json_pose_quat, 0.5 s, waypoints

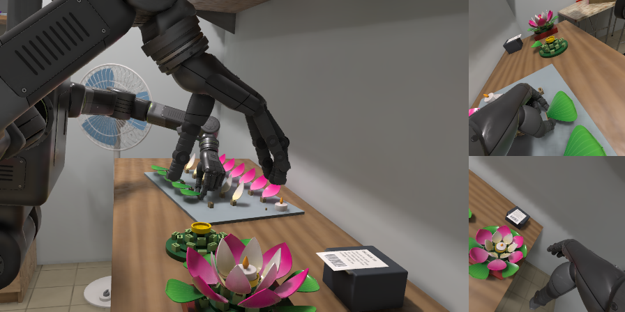R 329 -461 303, 0 0 -100, 100 0 0, 96, tips 15 -12 123, 21 106 124, 4 106 125, -13 107 122, -28 104 102. L 451 326 30, -25 -5 -97, -21 98 0, 9, tips 15 -30 124, 15 -64 125, 6 -44 74, -10 -40 66, -21 -39 60. Base. Camera 209 -942 425, 26 94 -21, 97 -25 6
{"right": {"position": [0.329, -0.461, 0.303], "rotation": [0.001, -0.707, -0.707, 0.001], "gripper": 0.096, "thumb": [0.015, -0.012, 0.123], "index": [0.021, 0.106, 0.124], "middle": [0.004, 0.106, 0.125], "ring": [-0.013, 0.107, 0.122], "little": [-0.028, 0.104, 0.102]}, "left": {"position": [0.451, 0.326, 0.030], "rotation": [0.129, 0.107, -0.986, 0.013], "gripper": 0.009, "thumb": [0.015, -0.030, 0.124], "index": [0.015, -0.064, 0.125], "middle": [0.006, -0.044, 0.074], "ring": [-0.010, -0.040, 0.066], "little": [-0.021, -0.039, 0.060]}, "base": [0.000, 0.000, 0.000]}

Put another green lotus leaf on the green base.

{"left": {"position": [0.451, 0.325, 0.030], "gripper": 0.000, "thumb": [0.016, -0.041, 0.121], "index": [0.017, -0.051, 0.122], "middle": [0.006, -0.044, 0.071], "ring": [-0.010, -0.040, 0.063], "little": [-0.020, -0.039, 0.057]}}
